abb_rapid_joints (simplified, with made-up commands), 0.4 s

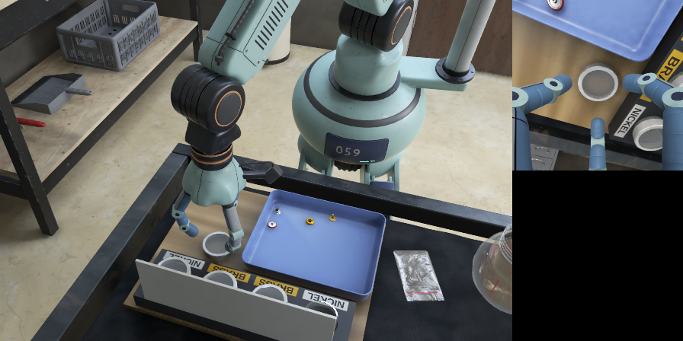R joints 28 25 96 8 48 -15, 449 -236 58, 1 0 -100, 95 -30 1, 63, tips 0 -40 146, 34 19 147, -34 20 147. Torso joints 105. Base. Camera 982 -84 668, -74 -12 -66, -16 99 0
MoveAbsJ [27.6,24.8,95.7,7.9,48.4,-14.7], v10, fine, tool0;
g_MoveTo 62.5;
Set_thumb [0.0,-39.6,146.3];
Set_index [33.9,19.4,146.9];
Set_middle [-33.8,19.7,146.7];
Set_torso [105.2];
Set_base [0.0,0.0,0.0];

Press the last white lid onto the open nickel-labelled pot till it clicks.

MoveAbsJ [27.2,27.4,96.3,8.2,45.2,-14.9], v80, fine, tool0;
g_MoveTo 62.6;
Set_thumb [0.0,-39.4,146.3];
Set_index [33.7,19.1,146.9];
Set_middle [-33.7,19.2,146.9];
Set_base [0.0,-0.1,0.0];
